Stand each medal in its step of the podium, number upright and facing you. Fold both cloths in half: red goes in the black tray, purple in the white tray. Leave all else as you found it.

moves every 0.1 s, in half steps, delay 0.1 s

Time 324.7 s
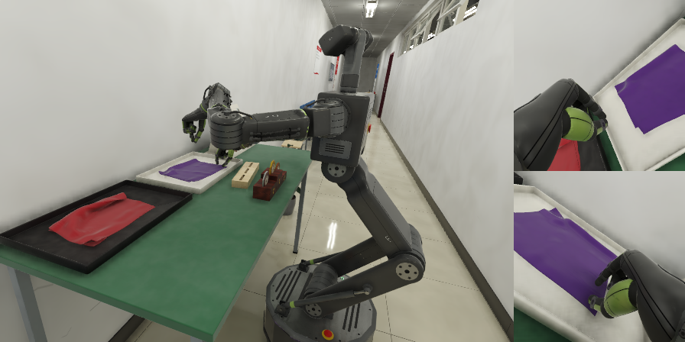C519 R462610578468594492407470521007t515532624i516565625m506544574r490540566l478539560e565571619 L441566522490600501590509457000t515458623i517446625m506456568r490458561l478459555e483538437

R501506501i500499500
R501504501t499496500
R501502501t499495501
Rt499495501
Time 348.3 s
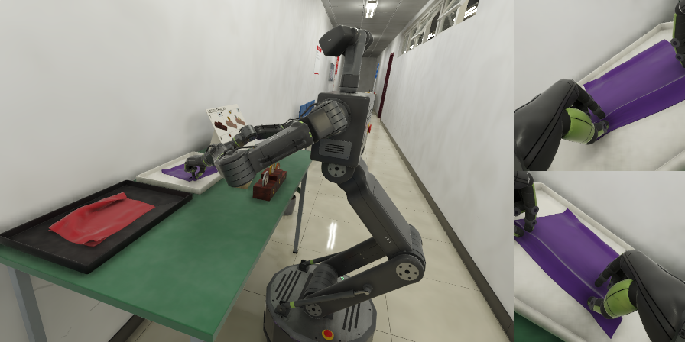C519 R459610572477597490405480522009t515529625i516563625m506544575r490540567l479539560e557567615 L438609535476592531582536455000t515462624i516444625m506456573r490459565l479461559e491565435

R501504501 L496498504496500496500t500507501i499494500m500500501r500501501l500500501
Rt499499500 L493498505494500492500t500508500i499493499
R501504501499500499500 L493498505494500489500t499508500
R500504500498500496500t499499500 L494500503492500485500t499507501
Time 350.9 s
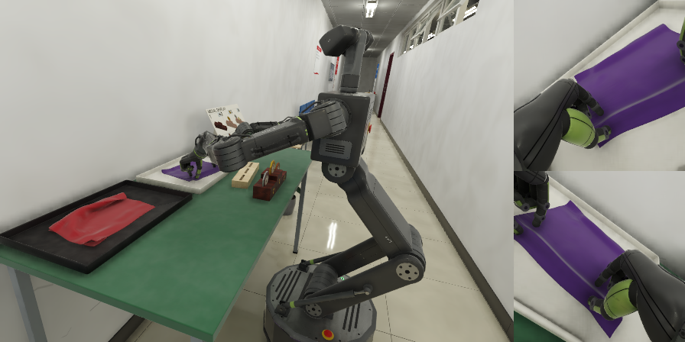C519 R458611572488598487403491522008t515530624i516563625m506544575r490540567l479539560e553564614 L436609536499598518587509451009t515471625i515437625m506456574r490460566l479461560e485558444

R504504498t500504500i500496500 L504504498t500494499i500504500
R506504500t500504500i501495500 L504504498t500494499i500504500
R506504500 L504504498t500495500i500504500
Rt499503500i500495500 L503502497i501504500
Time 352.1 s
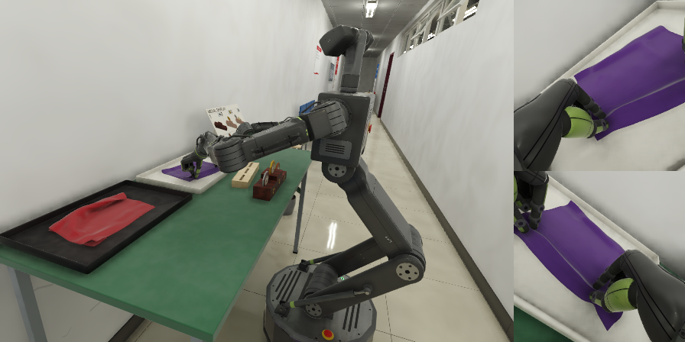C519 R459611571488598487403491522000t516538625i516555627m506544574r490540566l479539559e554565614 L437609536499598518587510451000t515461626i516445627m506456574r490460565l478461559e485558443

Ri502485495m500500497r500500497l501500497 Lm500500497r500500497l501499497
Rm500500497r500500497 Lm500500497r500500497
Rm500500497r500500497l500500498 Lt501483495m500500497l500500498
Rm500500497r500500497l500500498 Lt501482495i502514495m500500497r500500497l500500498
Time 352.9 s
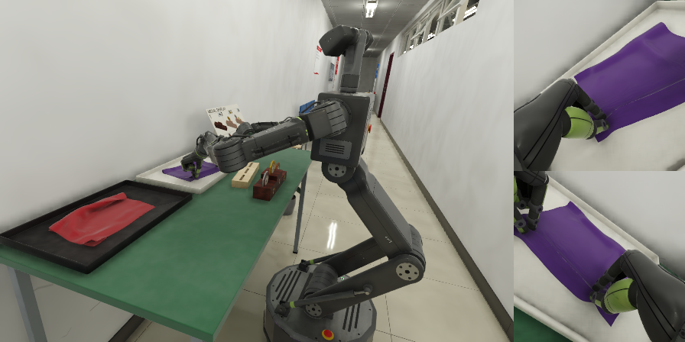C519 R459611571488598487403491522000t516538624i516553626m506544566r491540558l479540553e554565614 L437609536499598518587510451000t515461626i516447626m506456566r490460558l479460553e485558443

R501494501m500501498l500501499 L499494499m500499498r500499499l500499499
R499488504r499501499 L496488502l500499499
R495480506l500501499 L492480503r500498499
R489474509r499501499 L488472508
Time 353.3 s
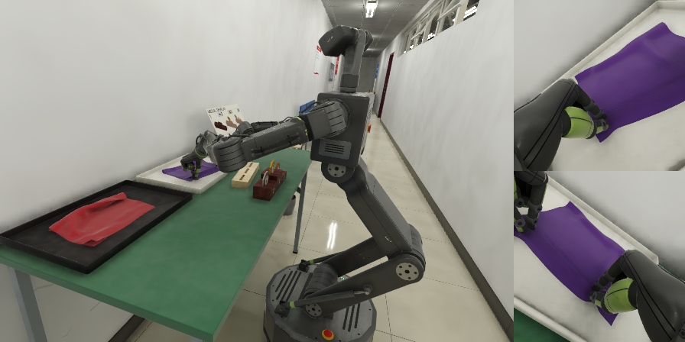C519 R459610572488598487403491522000t516538624i516552626m506545563r490541557l478541551e554564614 L437608536499598517587509451000t515461626i516447626m506455563r490459557l478459551e485557443

R485470508r500502499 L485470511
R488474508 L489478509
L496488504
hold
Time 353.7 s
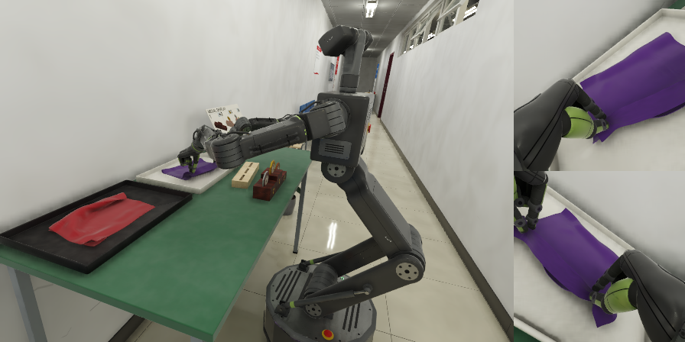C519 R456605573488598487403491522000t516538625i516552626m506545563r490543556l478542551e552562614 L433603537499598517587510452000t515461626i516447626m506455563r490457556l478458551e484555445

hold
R501496501 L500496500
R496488504 L494488503
R489478506500500503500 L490478508501500501500
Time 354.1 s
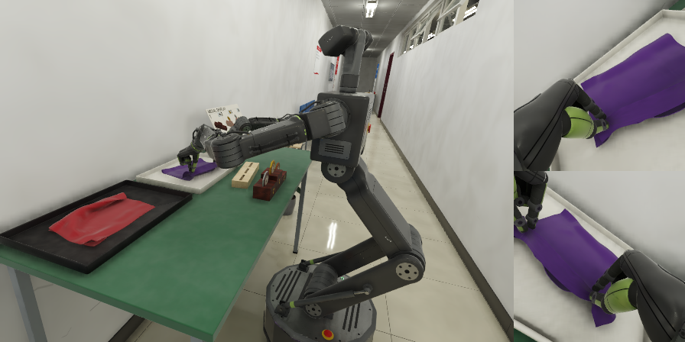C519 R456604574488598487403491522000t516538624i516552626m506545563r490543556l478542551e552561614 L433603538499598517587510452000t515461626i516447626m506455563r490457556l478458551e483555445

R486472509 L488472510
R486470509500500503500 L488468510501500501500
R486470509500500503500 L488468510502500504500
R490474508500500503500 L489474509
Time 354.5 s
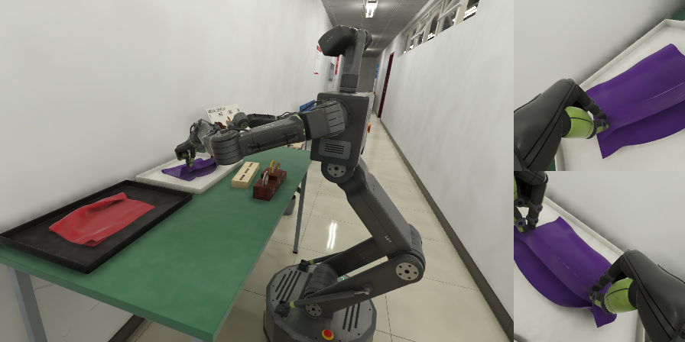C519 R452599576486598488403489522000t516538625i516552626m506545563r490543556l478542551e550559614 L430597540498598519587511452000t515461626i516447626m506455563r490457556l478458551e482553447

R494484503 L493484505
R500494500
L503498500
hold
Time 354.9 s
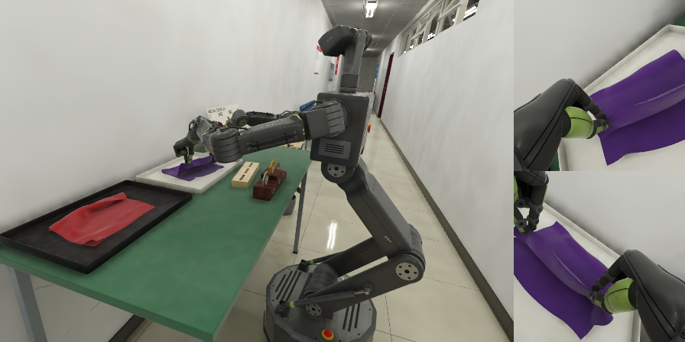C519 R451597576485598488403488522000t516538625i516552626m506545563r490543556l478542551e549557614 L428595541497598519587512452000t515461626i516447626m506455563r490457556l478458551e482552448

hold
hold
hold
hold
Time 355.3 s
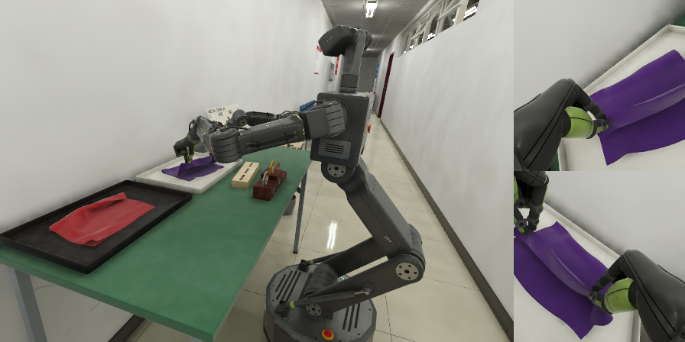C519 R451597576485598488403488522000t516538625i516552626m506545563r490543556l478542551e549557614 L428595541497598519587512452000t515461626i516447626m506455563r490457556l478458551e482552448

hold
hold
R493484507502500504500 L493484505503500503500
R482470514502500510500 L482470511505500507500
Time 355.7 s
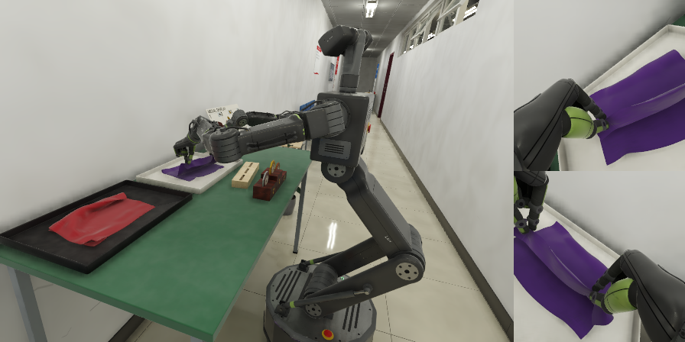C519 R451596576485598488403488522000t516538625i516552626m506545563r490543556l478542551e550557614 L428595541497598519587512452000t515461626i516447626m506455563r490457556l478458551e482552448

R471452520504500514500 L470452521506500511500
R463442526504500517500e487474499 L462442524508500515500e491480524
R457436526505500518500e486470498 L459436527509500517500e491478527
R456436528507500520500 L457438526509498517500e493484529
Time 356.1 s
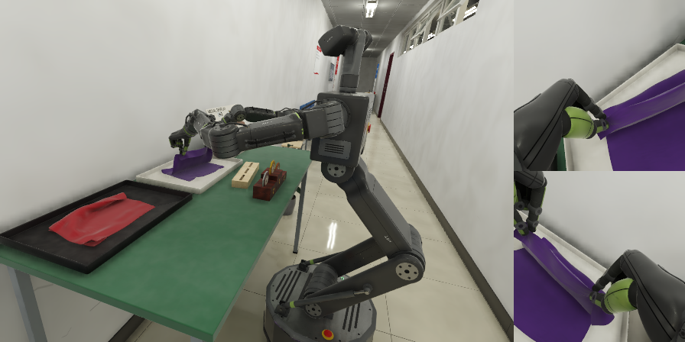C519 R443586581475596490405478522000t516538625i516552626m506545563r490543556l478542551e548554614 L421584545488596524585522453000t515461626i516447626m506455563r490457556l478458551e481549452

R456438528505500521500 L456440528511500518500e493486531
R457440529504500522500 L453440528511500521500e494484530
R457444529504500522500 L456444528511500521500
R459450527505500521500 L457450526509500519500
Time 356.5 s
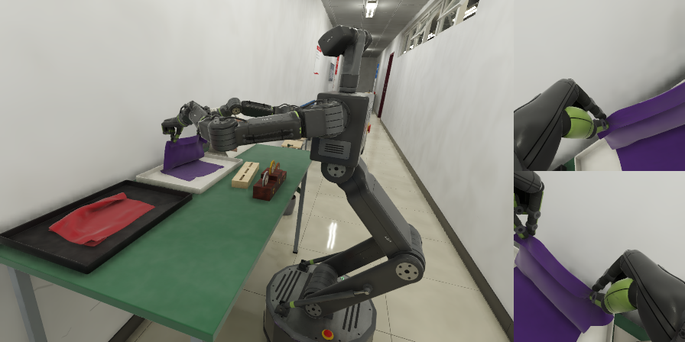C519 R432573587461592494410463521000t516538625i516552626m506545563r490543556l478542551e545549613 L410572552476592531581537455000t515461626i516447626m506455563r490457556l478458551e479546457

R460460526507500520500 L459460525509500517500
R464470524505500518500 L463472523509500517500
R473492518502500515500 L471490517506500514500
R482510514502500510500 L484510512505500510500
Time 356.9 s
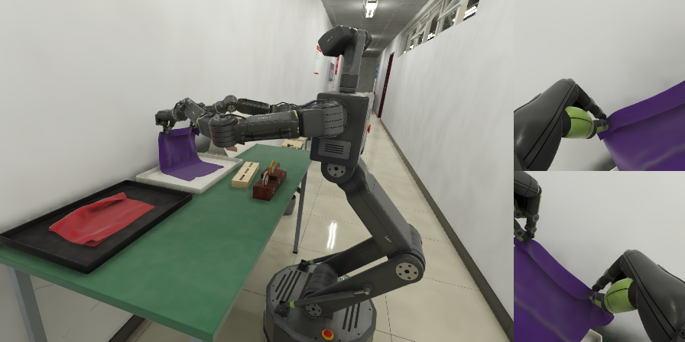C519 R423566593449586497415450519000t516538625i516552626m506545563r490543556l478542551e542547610 L401564557465586537576549457000t515461626i516447626m506455563r490457556l478458551e479544464

R492522506500500506500 L493522505
R499522501 L500524500
R504516498 L503514500501498501500
hold
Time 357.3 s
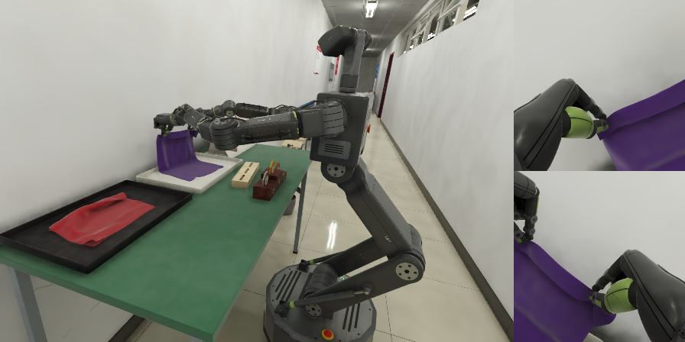C519 R421571594446584497417447518000t516538625i516552626m506545563r490543556l478542551e542550608 L398569558462584538575552458000t515461626i516447626m506455563r490457556l478458551e479547467

hold
hold
hold
hold
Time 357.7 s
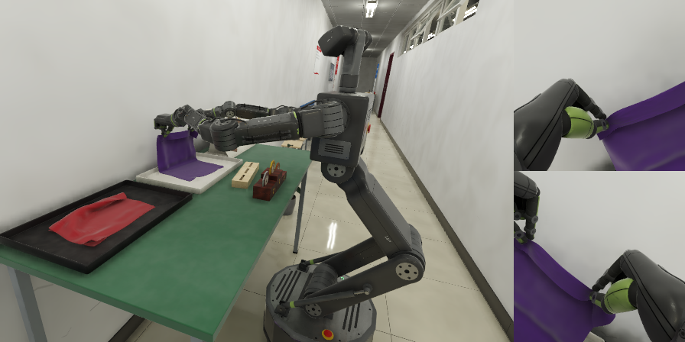C519 R421571594446584497417447519000t516538625i516552626m506545563r490543556l478542551e542550608 L399569558462584538575552459000t515461626i516447626m506455563r490457556l478458551e479548467

hold
hold
hold
hold
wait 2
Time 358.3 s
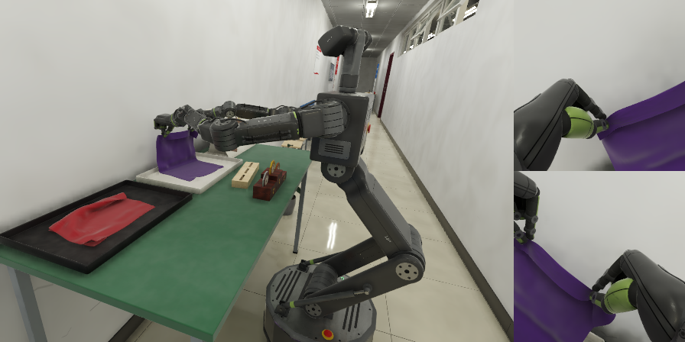C519 R421571594446584497417447519000t516538625i516552626m506545563r490543556l478542551e542550608 L399569558462584538575552459000t515461626i516447626m506455563r490457556l478458551e479548467

hold
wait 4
R515502492500502494500 L517502491498500496500
R529508483498502490500 L530508482495500490500
R544516475496500486500 L543516474492502488500
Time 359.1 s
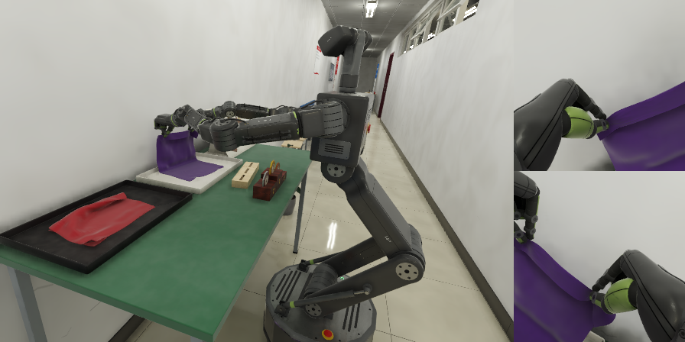C519 R422572593447585497416449519000t516538625i516552626m506545563r490543556l478542551e542550608 L400570558463585538575551459000t515461626i516447626m506455563r490457556l478458551e479548466

R552522469495500482500e518504519 L552520472491502486500
R556526468495500479500e512500516 L555526469491500483500
R554528468495500479500e513506512 L555530469491500481500
R550534472496500480500e510508509 L551534473489500482500
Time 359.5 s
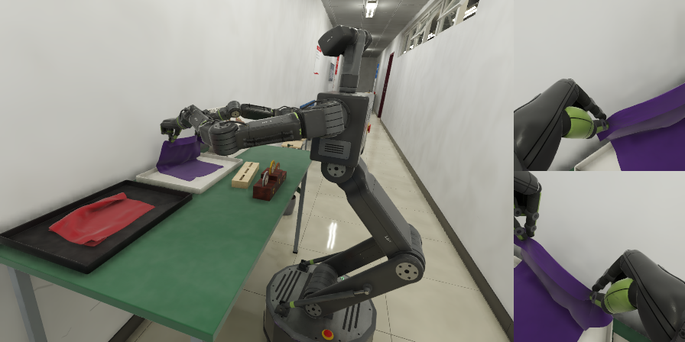C519 R432576587458590495411460521000t516538625i516552626m506545563r490543556l478542551e546552612 L410574551472590533580541456000t515461626i516447626m506455563r490457556l478458551e480549457

R545536474496500480500 L547534475489500482500e502498480
R541540478495500482500 L543538477491500483500e502500483
R537542477496500483500 L537538480492500485500e502504489
R532542480496498483500 L532542483492500485500
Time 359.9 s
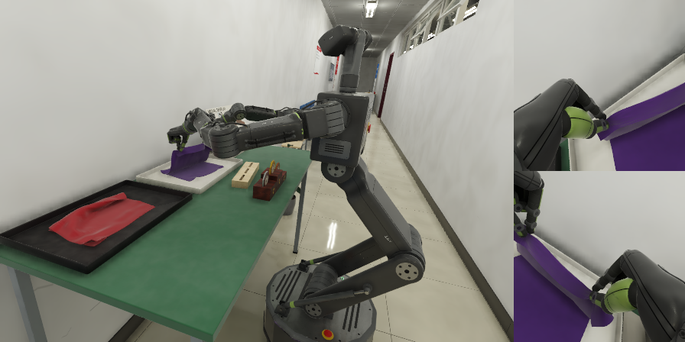C519 R442585581471595492406473522000t516538625i516552626m506545563r490543556l478542551e548554614 L420583545484595526584527454000t515461626i516447626m506455563r490457556l478458551e481549451

R525536485496498486500 L526538486492500488500
R524538489497500489500 L524536489494502489500
R521536489497500489500 L521534489494502489500
R517532491498500490500 L518532489495500490500
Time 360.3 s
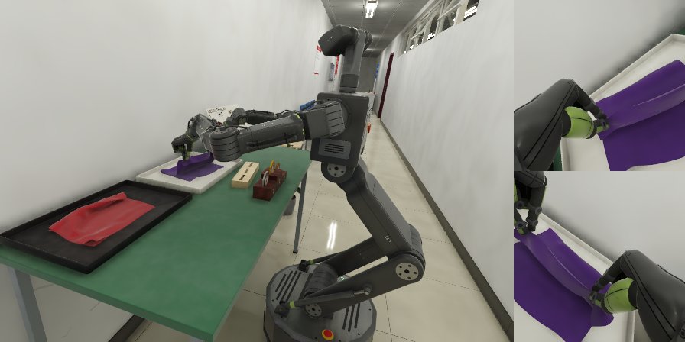C519 R448594578481598489404484522000t516538624i516552626m506545563r490543556l478542551e549557614 L426592542493598521586516452000t515461626i516447626m506455563r490457556l478458551e482552449

R514528494500500492500 L514528494495500493500
R508516497500500494500 L508514497
R504502498 L506502500499500499500
L503498500
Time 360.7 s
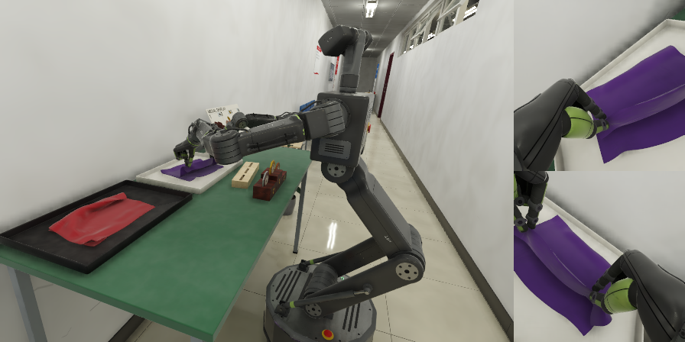C519 R451600576487599488403490522000t516538624i516552626m506545563r490543556l478542551e549559613 L429598540499598518587510451000t515461626i516447626m506455563r490457556l478458551e482553449

hold
hold
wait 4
R495486506499500504500 L495486506502500504500
R484472512500500508500 L484472512505500507500
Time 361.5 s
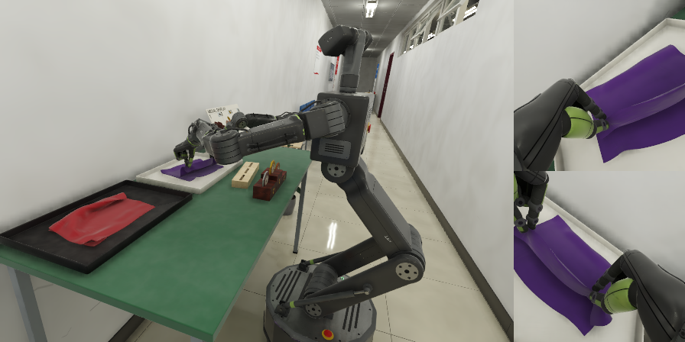C519 R451600576487599488403490522000t516538624i516552626m506545563r490543556l478542551e549559613 L429598540499598518587510451000t515461626i516447626m506455563r490457556l478458551e482553449

R470456521504500514500 L468454520508500512500
R460444526505500518500 L459442525509500517500
R455436529505500521500 L453436528509498519500
R455436529504500522500 L455436529511498521500e491480527
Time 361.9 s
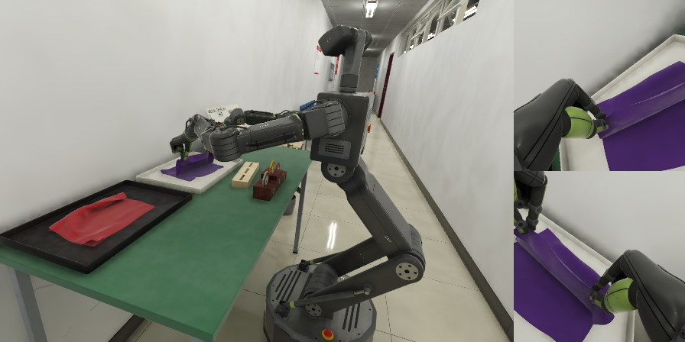C519 R444592580478597490404481522000t516538624i516552626m506545563r490543556l478542551e548556613 L422590544491597523586519452000t515461626i516447626m506455563r490457556l478458551e481552452

R455436529504500522500 L453436531511500521500
R455436529504500522500e483474492 L453438528509500519500
R457446526505500521500 L457448526511500518500
R460460526504500520500 L459458525511500518500
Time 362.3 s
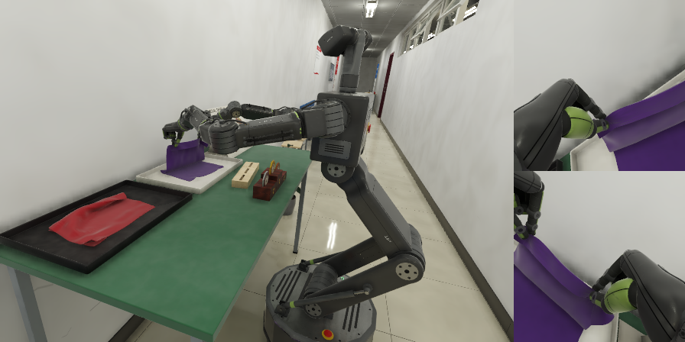C519 R433578587463593493409465521000t516538624i516552626m506545563r490543556l478542551e545551612 L411577551477593530582534454000t515461626i516447626m506455563r490457556l478458551e479547458

R462478524504500520500 L460478523511500518500
R466492523504500520500 L466492523509500517500
R489516509502500510500 L489516509
R514532494500500497500 L515532492499500499500
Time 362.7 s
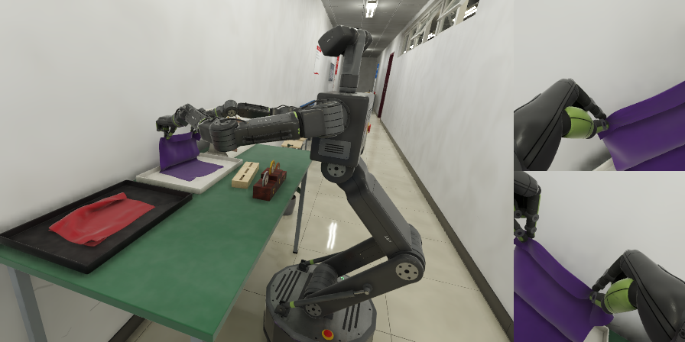C519 R424573592451587495414452520000t516538625i516552626m506545563r490543556l478542551e543550609 L401571556466587536577548457000t515461626i516447626m506455563r490457556l478458551e479548464

R534544480498500487500 L534544480494500489500
R544548475496502480500 L544548475491498483500
R545552474495502479500 L547550475489500482500e502504477
R543548474495500479500 L544548475488500481500
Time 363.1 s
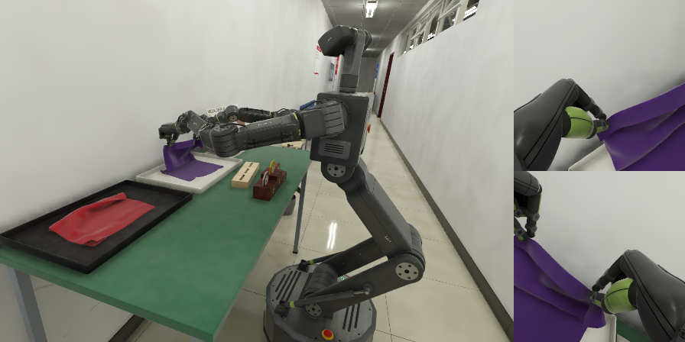C519 R429582589457590494411459521000t516538625i516552626m506545563r490543556l478542551e545555610 L407580553472590533580541456000t515461626i516447626m506455563r490457556l478458551e480552461

R541544475495498479500e506504505 L540542477491500481500
R539542478495500479500 L541542478491500481500
R537538480495500479500 L540540480489500482500
R537538480495500479500 L537538480489500482500
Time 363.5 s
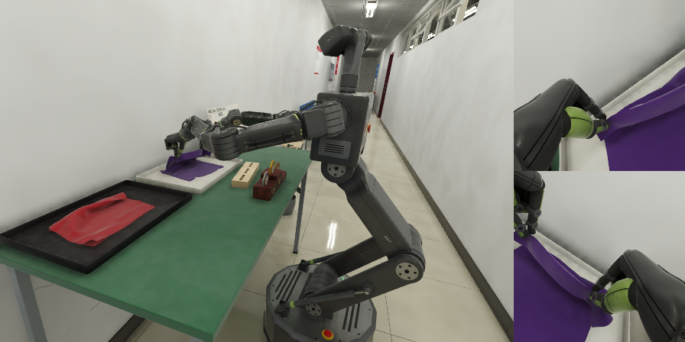C519 R438593584471595491406474522000t516538624i516552626m506545563r490543556l478542551e547557611 L416591548484595526585527454000t515461626i516447626m506455563r490457556l478458551e481553456

R530532484496500483500 L532532483491500483500
R523526486498500487500 L525524487492500488500
R515514492498500493500 L514512494495500493500
R508502497
